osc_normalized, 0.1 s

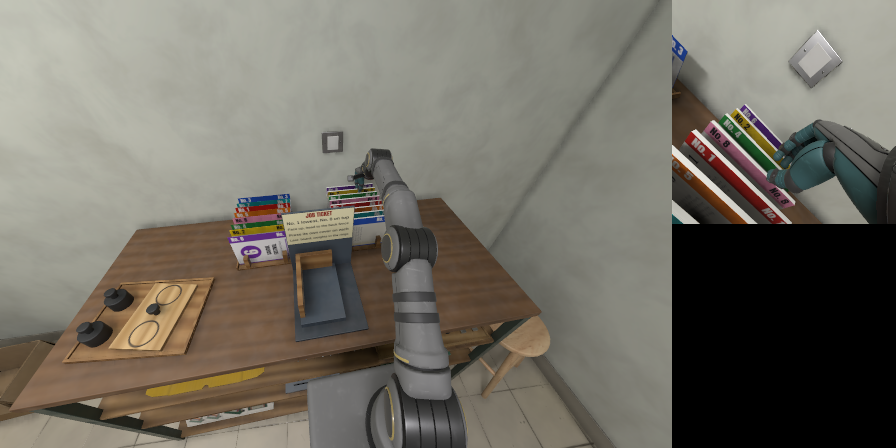R 722 -64 227, 13 0 -99, 99 0 13, 13, tips 13 27 105, 18 52 105, 3 52 106. Base. Camera 23 144 695, 73 -13 -67, -17 -99 0

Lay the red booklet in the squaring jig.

[0.002, 0.009, -0.059, 0.000, 0.000, 0.000, 0.70, 0.000, 0.000, 0.000, 0.000, 0.000, 0.000, 0.000, 0.000, 0.000, 0.000, 0.000, 0.000]
